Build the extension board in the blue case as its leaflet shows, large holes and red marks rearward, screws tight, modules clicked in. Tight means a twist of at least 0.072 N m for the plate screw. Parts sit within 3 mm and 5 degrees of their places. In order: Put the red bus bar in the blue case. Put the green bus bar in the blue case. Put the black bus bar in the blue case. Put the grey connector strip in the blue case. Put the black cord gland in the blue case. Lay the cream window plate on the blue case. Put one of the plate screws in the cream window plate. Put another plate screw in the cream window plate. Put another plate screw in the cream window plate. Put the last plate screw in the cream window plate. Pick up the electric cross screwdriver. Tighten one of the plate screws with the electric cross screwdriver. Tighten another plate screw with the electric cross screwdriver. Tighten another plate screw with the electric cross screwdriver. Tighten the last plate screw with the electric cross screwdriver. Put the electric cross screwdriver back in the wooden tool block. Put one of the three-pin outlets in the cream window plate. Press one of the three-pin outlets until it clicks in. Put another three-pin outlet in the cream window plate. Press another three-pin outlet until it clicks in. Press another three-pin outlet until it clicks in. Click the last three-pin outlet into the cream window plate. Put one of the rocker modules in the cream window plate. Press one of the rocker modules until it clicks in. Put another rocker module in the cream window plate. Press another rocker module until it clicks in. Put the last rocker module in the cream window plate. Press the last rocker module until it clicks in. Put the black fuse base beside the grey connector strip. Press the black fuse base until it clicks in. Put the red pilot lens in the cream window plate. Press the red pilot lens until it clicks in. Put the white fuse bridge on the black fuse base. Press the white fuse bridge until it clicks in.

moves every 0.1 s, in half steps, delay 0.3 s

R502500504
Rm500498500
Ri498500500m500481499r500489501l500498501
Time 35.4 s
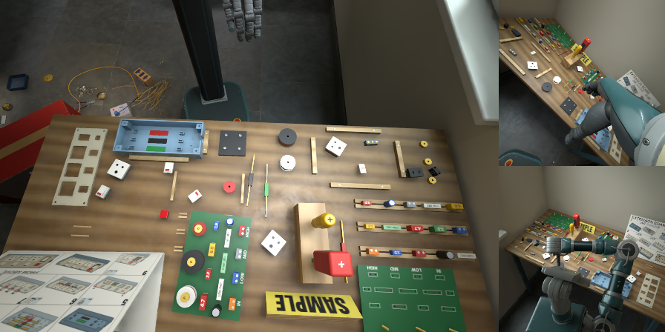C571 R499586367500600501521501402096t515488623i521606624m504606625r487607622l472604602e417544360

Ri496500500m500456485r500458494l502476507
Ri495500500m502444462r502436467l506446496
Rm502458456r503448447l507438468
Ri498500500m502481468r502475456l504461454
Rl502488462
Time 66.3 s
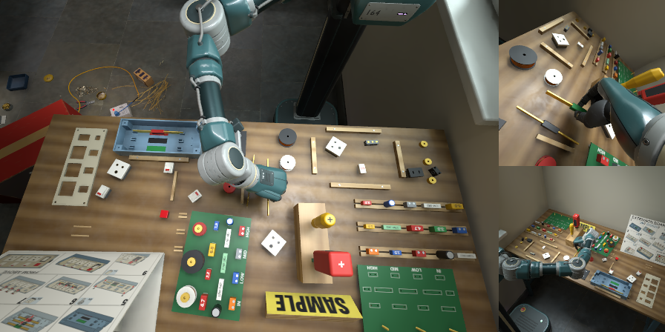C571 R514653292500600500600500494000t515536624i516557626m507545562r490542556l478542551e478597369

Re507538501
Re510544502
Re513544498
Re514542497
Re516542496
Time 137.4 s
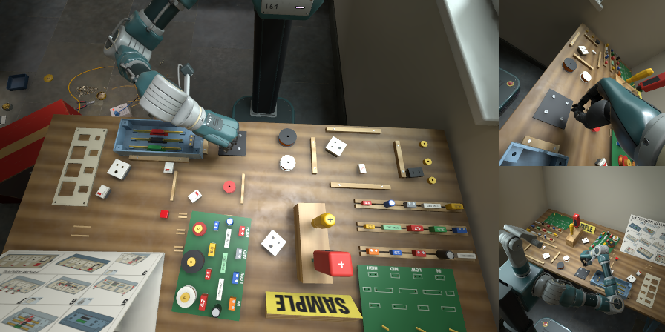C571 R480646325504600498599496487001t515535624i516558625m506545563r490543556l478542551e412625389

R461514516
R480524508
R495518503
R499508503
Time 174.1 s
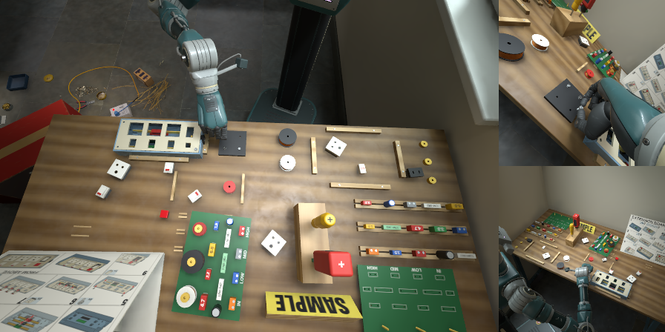C571 R479656337502600492522492403000t517534606i519555608m507543572r490540564l479539558e435628436

R456504511
R477514507
R493514504
hold
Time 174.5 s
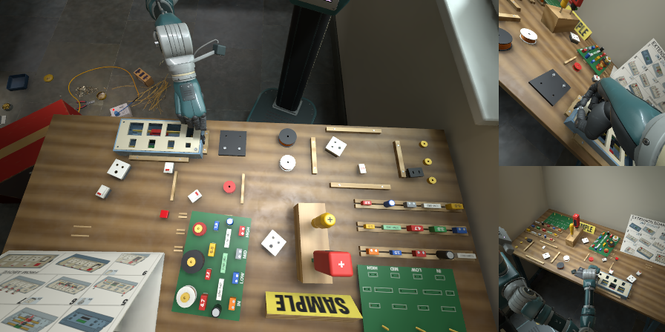C571 R464651340502600492522492403000t517534606i519555608m507543572r490540564l479539558e431621443

hold
hold
hold
hold
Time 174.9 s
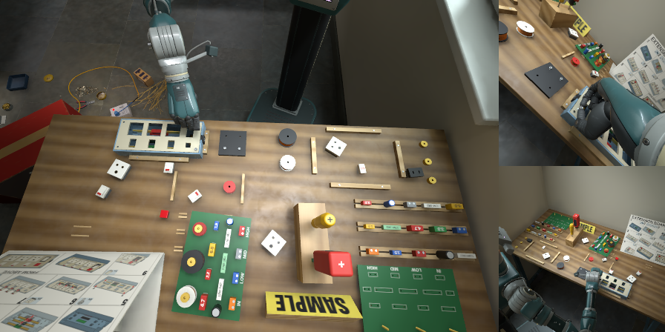C571 R462653341502600492522492403000t517534606i519555608m507543572r490540564l479539558e431621445

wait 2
R503506505504500498500
R502514508505500497500
R501516506
R500510500
R500506496500500500500
R502504495
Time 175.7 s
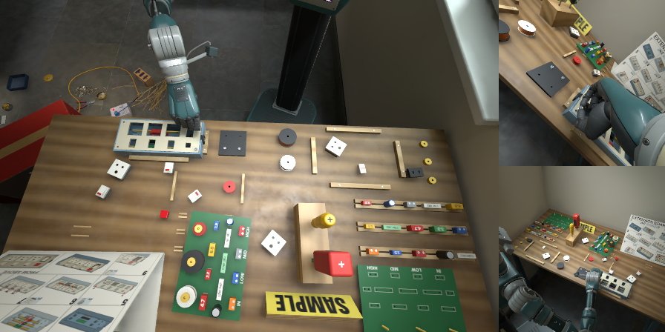C571 R462655342503600495522494403000t517534606i519555608m507543572r490540564l479539558e431622445

R504504498
hold
hold
R503500501
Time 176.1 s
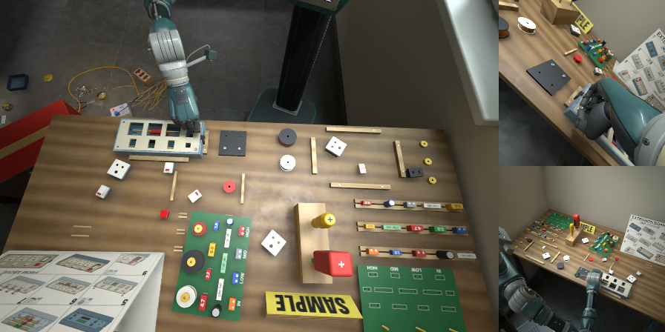C571 R462657341503600495522494403000t517534606i519555608m507543572r490540564l479539558e432622444

hold
hold
R503504501
R502508504
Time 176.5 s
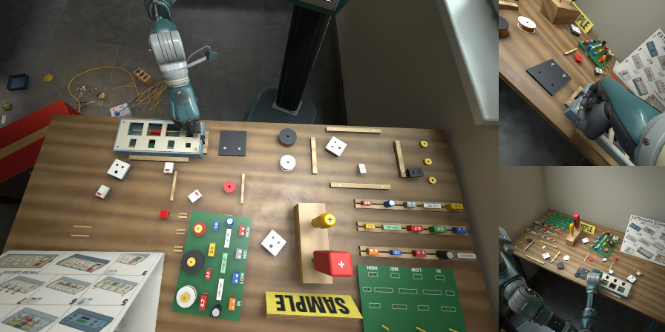C571 R462657341503600495522494403000t517534606i519555608m507543572r490540564l479539558e432623444

R502508504
hold
Ri500498500
hold
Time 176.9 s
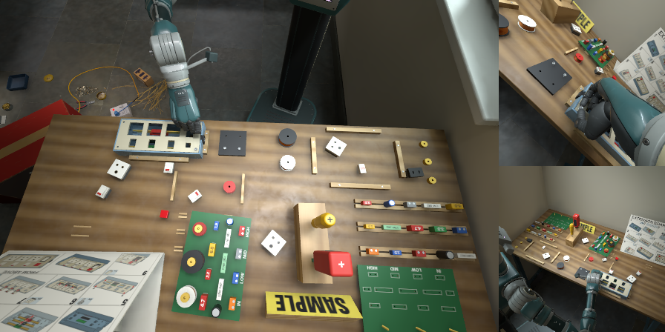C571 R462659341503600495522494403000t517534606i519555608m507543572r490540564l479539558e432623445

Ri500499500
hold
Rt500499500i500500499
Rt500498500i500501499
Rt500497500i500502499
Rt500497500i500503500
Rt500496500i499506500
Rt500498501i499506500m500500501r500500501l500500501
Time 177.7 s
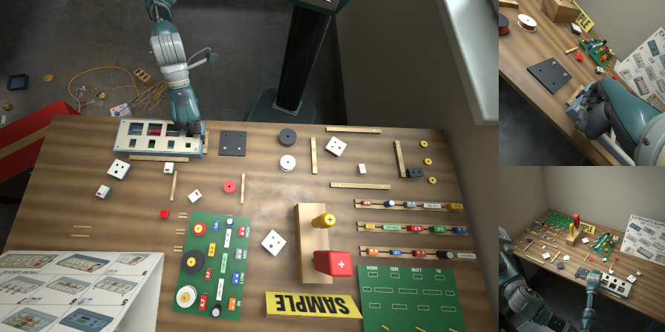C571 R462659341503600495522494403003t517533606i518557608m507543572r490540564l479539558e432623445

Rt500500501m500500502
Ri500501500
Rr500500501l500500501
hold
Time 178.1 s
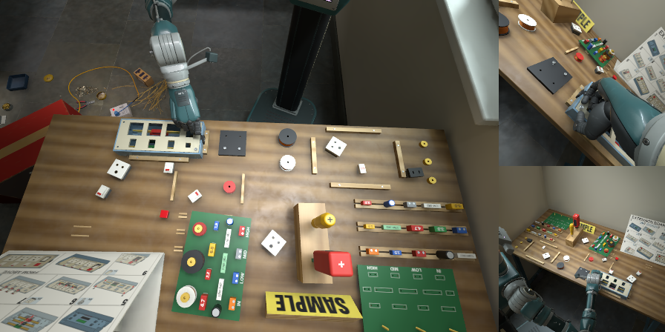C571 R462659341503600495522494403008t517531607i518563608m507543574r490540566l479539559e432623445

hold
Rt501501500
R503496501
R504482500
R507466496
R520466485t500499500
R535478473
R559496456498500501500
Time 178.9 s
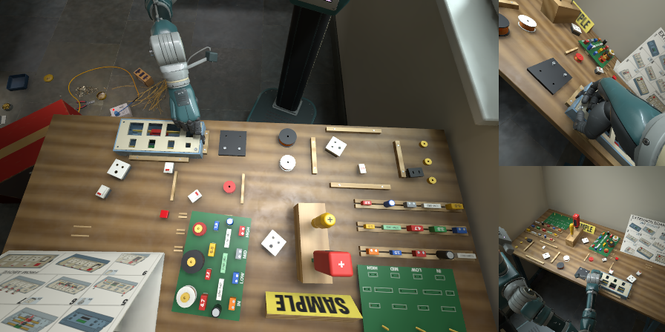C571 R462656341503600495522494403007t518531607i518563608m507543574r490540566l479539559e432622444

R575508444496500502500
R576522443
R563532452499500503500
R541538470
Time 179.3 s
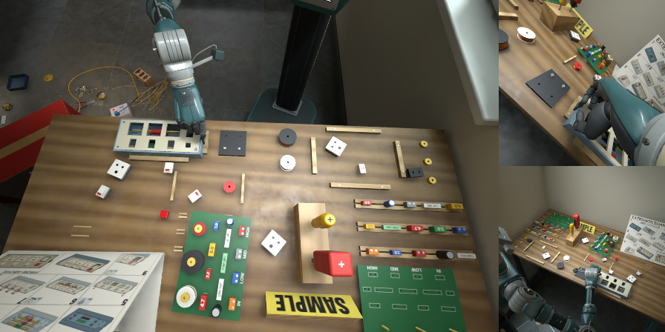C571 R471653334503600494522494403008t518530607i518563608m507543574r490540566l479539559e435628432

R522536486498500501500
R508524498
hold
hold
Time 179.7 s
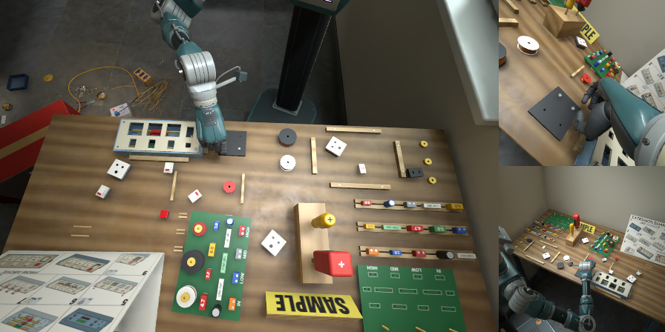C571 R482660325502600494522493403008t518530607i518563608m507543574r490540566l479539559e441634424

hold
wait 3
R504508498
R503518496498500501500
R504524498
